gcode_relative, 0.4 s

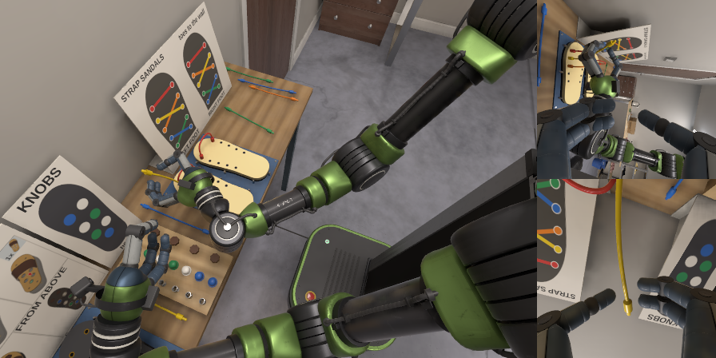R 663 145 1002, 99 -1 -17, -6 92 -38, 26, tips 0 -22 129, 12 21 131, -12 21 131. L 531 274 1112, 25 -94 -23, 5 -23 97, 27, tips 0 23 129, 12 -21 130, -12 -22 130. Base. Camera 303 363 1586, 16 -46 -87, -93 -37 3

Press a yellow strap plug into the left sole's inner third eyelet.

T1 G91 G1 X2.3 Y0.5 Z-0.6 A0.0 B0.0 C0.0 S11.3
T1 M100 (thumb) 0.0 5.7 0.0
T1 M100 (index) 0.0 -5.5 0.0
T1 M100 (middle) 0.0 -5.5 0.0
T2 G91 G1 X0.0 Y0.0 Z0.0 A0.0 B0.0 C0.0 S27.2
